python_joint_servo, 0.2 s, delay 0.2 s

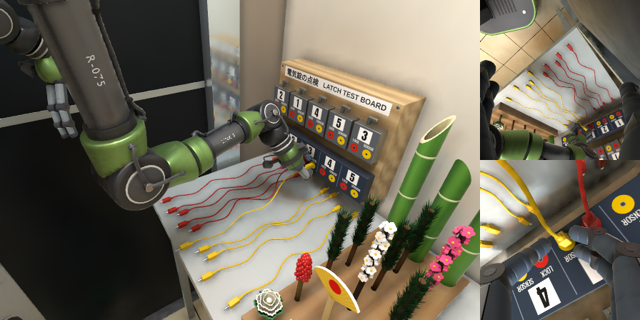R joints 47 -2 96 -35 -78 -33, 367 -640 900, 44 -60 -67, 89 18 43, 21, tips 0 -18 145, 12 18 146, -12 22 147. L joints -60 -2 140 -25 -94 -144, 309 -91 1113, 8 -21 -97, 96 -26 14, 126, tips 0 75 145, 12 -74 147, -12 -74 147. Torso joints 727. Base. Camera -282 -404 1370, 83 -4 -56, -5 -100 0
right.servo_j([0.827, -0.034, 1.676, -0.607, -1.356, -0.568])
right.gripper.move(0.021)
right.move_thumb(0.000, -0.018, 0.145)
right.move_index(0.012, 0.018, 0.146)
right.move_middle(-0.012, 0.022, 0.147)
left.servo_j([-1.044, -0.033, 2.439, -0.430, -1.637, -2.514])
left.gripper.move(0.126)
left.move_thumb(0.000, 0.075, 0.145)
left.move_index(0.012, -0.074, 0.147)
left.move_middle(-0.012, -0.074, 0.147)
torso.move(0.727)
base.move(0.000, 0.000, 0.000)

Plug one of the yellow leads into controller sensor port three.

right.servo_j([0.804, -0.041, 1.674, -0.644, -1.372, -0.532])
right.gripper.move(0.024)
right.move_thumb(0.000, -0.018, 0.146)
right.move_index(0.012, 0.018, 0.147)
right.move_middle(-0.012, 0.026, 0.149)
